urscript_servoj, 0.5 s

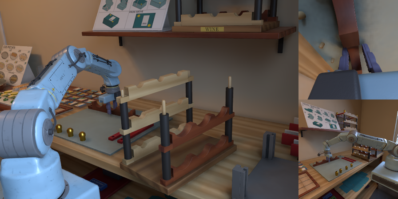R joints -38 71 -29 48 7 79 82, 679 324 26, 0 0 -100, -100 0 0, 31. Torso joints 585. Camera -258 -655 492, 74 60 -30, 61 -79 -6
servoj([-0.6577, 1.2403, -0.5035, 0.8339, 0.1290, 1.3776, 1.4349])
rq_move(146)
set_torso([0.585])

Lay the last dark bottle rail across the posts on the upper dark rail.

servoj([-0.6594, 1.2384, -0.5034, 0.8390, 0.1304, 1.3743, 1.4356])
rq_move(255)
